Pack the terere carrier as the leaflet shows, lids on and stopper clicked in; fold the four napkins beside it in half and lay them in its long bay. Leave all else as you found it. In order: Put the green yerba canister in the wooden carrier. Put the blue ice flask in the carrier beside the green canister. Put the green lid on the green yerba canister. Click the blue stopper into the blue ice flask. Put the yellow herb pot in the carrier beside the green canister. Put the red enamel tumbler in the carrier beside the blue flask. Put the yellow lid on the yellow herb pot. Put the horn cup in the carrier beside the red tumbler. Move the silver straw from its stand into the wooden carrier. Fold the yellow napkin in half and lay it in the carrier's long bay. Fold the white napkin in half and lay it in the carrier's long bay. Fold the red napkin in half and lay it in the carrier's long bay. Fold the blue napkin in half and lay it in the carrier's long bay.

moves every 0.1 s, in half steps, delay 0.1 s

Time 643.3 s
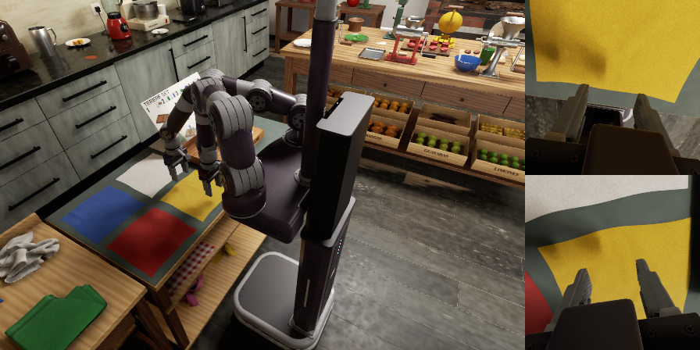C541 R409717500500600500552500585056e459610494 L448717477500600500552500586056e463598450

hold
hold
R500510500 L502512499
R503524501 L502524499500502500500
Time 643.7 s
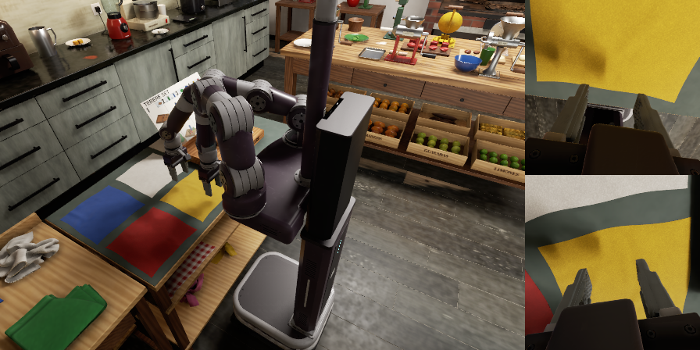C541 R409717500500600500552500585056e459610494 L448717477500600500552500586056e463598449

R503540501 L500538500
R501548502500502500500 L497546499
R501546502 L499546498
R501538502 L500540500
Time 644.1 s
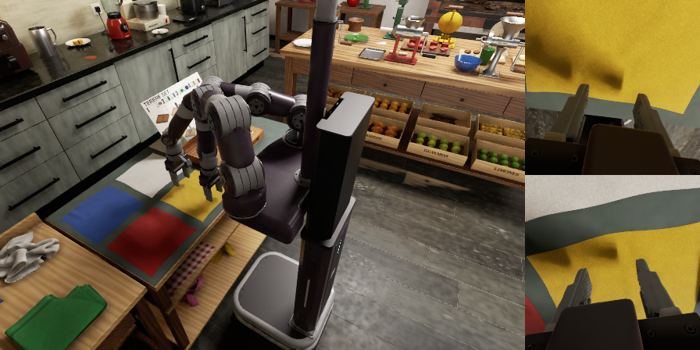C541 R409726501500600500553500585056e457616495 L447726477500600500553500585056e461604453

R502528499 L502530499
R502522499 L502520499
R502514499 L500512500
R502508499 L502508499500502500500
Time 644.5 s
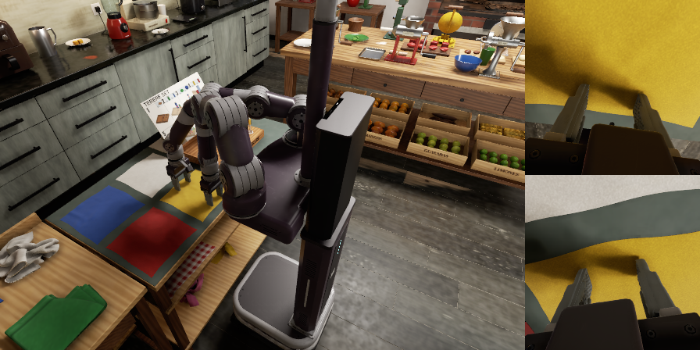C541 R409732501500600500553500585056e456622495 L447732477500600500552500585056e460610455

R502504499 L501506497
hold
hold
hold
R500500500500500500493 L502506499500500500493
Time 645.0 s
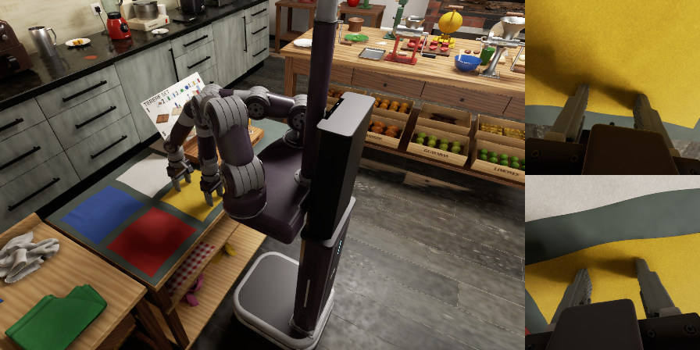C541 R409733501500600500553500585056e456624495 L447732477500600500553500585056e459610455

R500502500500500500490 L502506499500500500490
hold
hold
R502502499498500501493 L501506497500500500492
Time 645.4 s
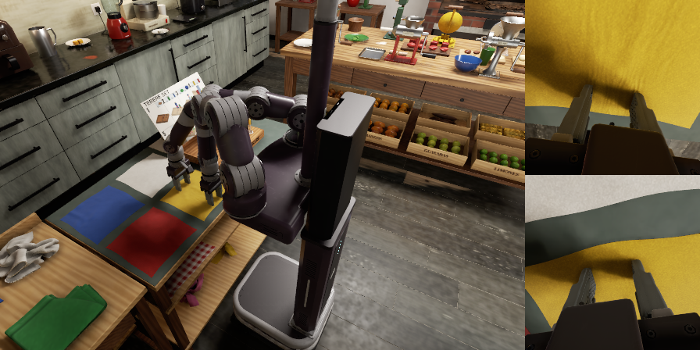C541 R409733501500600500553500585046e456624495 L447732477500600500553500585047e459610455

hold
hold
hold
R502502499500500500495 L502506499501502502495
